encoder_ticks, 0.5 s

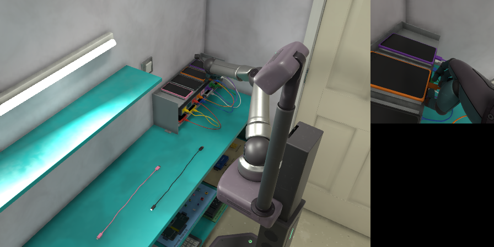R joints 59 67 51 57 89 -51 -78, 633 -496 991, 35 -4 -94, -1 -100 4, 9, tips 17 30 106, 18 64 108, 6 44 71, -10 40 61, -22 39 56. Torso joints 725. Base. Camera -342 1022 2165, 46 -61 -64, -79 -61 1
2723,2812,2623,2700,3064,1468,1155,9,17,30,106,18,64,108,6,44,71,-10,40,61,-22,39,56,725,0,0,2048

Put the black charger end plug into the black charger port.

2774,2779,2618,2783,3051,1492,1189,8,17,30,106,18,64,108,6,44,73,-10,40,65,-21,38,58,725,0,0,2048
